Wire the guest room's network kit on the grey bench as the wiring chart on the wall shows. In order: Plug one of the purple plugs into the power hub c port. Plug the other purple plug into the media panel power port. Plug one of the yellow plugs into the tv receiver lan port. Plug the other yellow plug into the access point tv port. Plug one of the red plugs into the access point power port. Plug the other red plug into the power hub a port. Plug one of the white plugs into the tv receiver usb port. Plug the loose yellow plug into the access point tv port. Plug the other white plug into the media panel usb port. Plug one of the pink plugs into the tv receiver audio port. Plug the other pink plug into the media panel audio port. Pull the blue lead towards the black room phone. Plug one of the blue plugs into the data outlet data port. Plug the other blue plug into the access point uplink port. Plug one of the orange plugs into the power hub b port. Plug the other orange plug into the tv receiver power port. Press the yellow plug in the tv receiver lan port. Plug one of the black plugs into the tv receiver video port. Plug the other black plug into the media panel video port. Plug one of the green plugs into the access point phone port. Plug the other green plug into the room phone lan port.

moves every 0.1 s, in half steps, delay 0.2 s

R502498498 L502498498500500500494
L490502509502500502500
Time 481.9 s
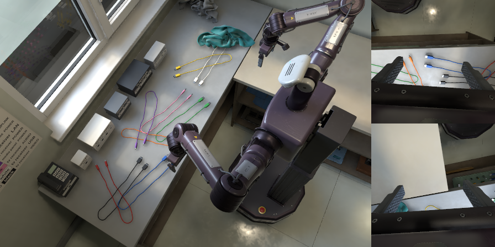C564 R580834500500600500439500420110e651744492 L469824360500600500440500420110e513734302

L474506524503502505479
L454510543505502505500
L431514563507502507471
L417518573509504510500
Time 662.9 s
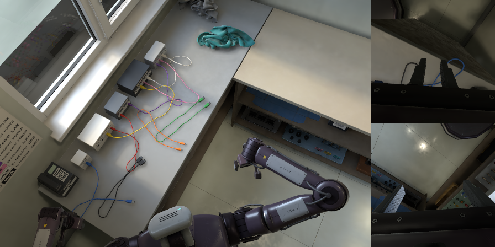C564 R543833352500600500402500480110e592744300 L344863296501600500401501513026e354759232

hold
hold
hold
hold
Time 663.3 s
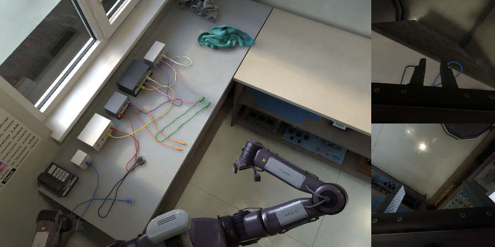C564 R543834351500600500402500480110e591744298 L343863294501600500401501513026e353759230

hold
hold
hold
hold
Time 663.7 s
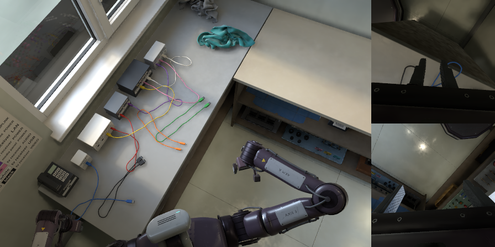C564 R542834350500600500402500480110e591744298 L343863294501600500401501513026e353759230

L511500506500510500500
L522500514500520500500
L536502526500534500500
L551504537500548500500
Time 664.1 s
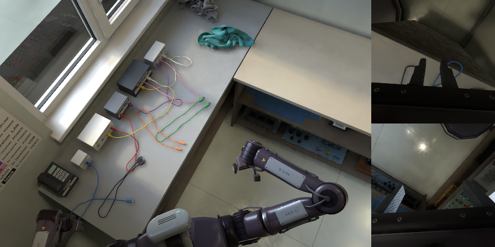C564 R542834351500600500402500480110e591744298 L344863295501600500401501516026e353759230

L560506544502558500500
L567506550502564500500
L571506550500566502500
L567506546500562502500
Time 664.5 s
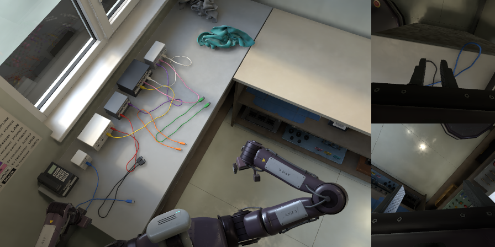C564 R542834351500600500402500480110e591744298 L354864303501600500413501548026e349765235

L544504530500542500500
L520502512500520500500
L512500504500508500500
L510498504500506500500
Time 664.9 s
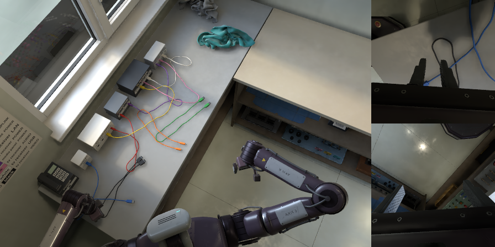C564 R542834351500600500402500480110e591744298 L367866312500600500441500581026e345779245

L510500504502508500500
L510502504502508500500
L510500504500508500500
L510500504500508500500
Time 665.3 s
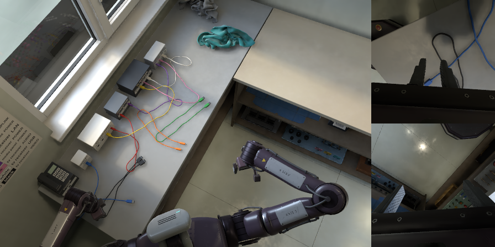C564 R542834350500600500402500480110e591744298 L369866314500600500447500585026e344782247

L511500506500508498500
L512500504500508498500e498512512
L510500504500508500500e498510512
Re497496504 L510500504500508502500e497498516
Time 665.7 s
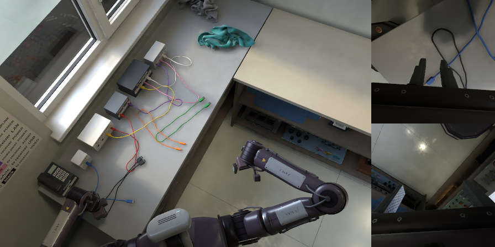C564 R542834351500600500402500480110e591744298 L372866315500600500452500588026e344784249

Re496498501 L509500506500508502500e497494516
L509498508500510500500
L511498506500512500500
L513498508500512500500
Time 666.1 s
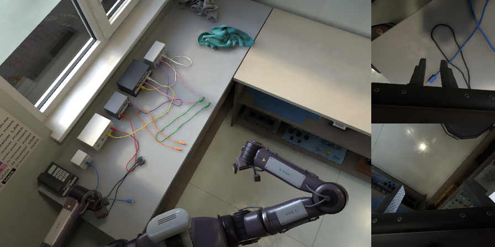C564 R542834351500600500402500480110e591744298 L373867316500600500457500590026e344785251

Re497498504 L537504520500530500500e497502544
L561506536500552500500e498504575
L568504542502558502500e502506584
L563506535500554500500e507498580
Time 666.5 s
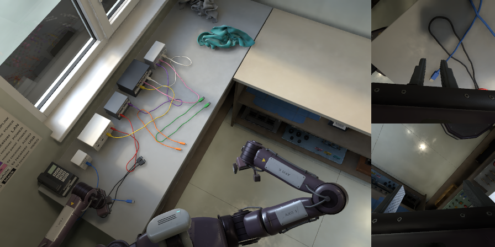C564 R542834350500600500402500480110e591744298 L376867318500600500466500594026e343785257

L546504526500540500500e508490562
L530502515502526500500e507488542
L515500507
hold
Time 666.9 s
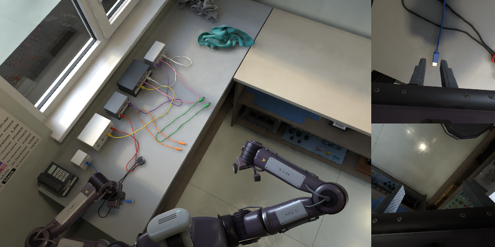C564 R543834351500600500402500480110e591744297 L391868327500600500510500600026e345784273

L500500498500500500500
hold
L500502498
L502516498e501496508
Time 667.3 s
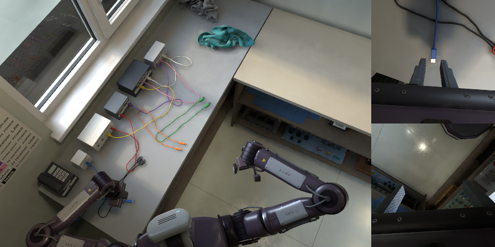C564 R542834350500600500402500480110e591744298 L393869328500600500515500599026e345783276

L506534499500498500500e502496514
L508552501500496500500e505508521
L508566501500494500500
L506560499
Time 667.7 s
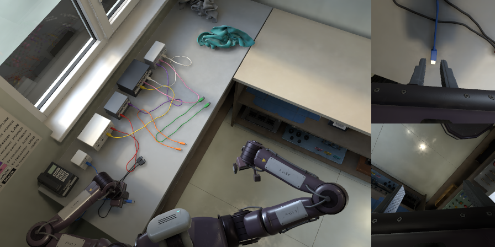C564 R542834350500600500402500480110e591744297 L394873328500600500515500599026e346783277

L502546498
L501532496
L501520496
L500510498
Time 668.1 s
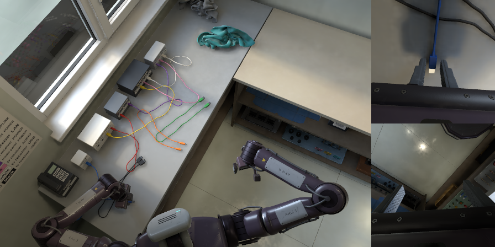C564 R542834351500600500402500480110e591744297 L395886329500600500512500599026e347787281

hold
hold
L500498498500500500474
hold
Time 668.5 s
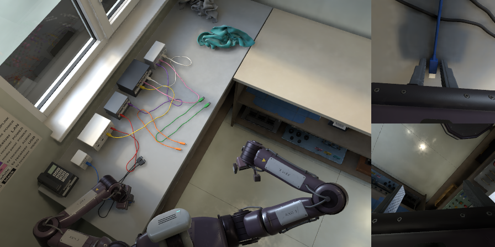C564 R542834351500600500402500480110e591744297 L395889328500600500512500599026e347788282

hold
hold
hold
hold
hold
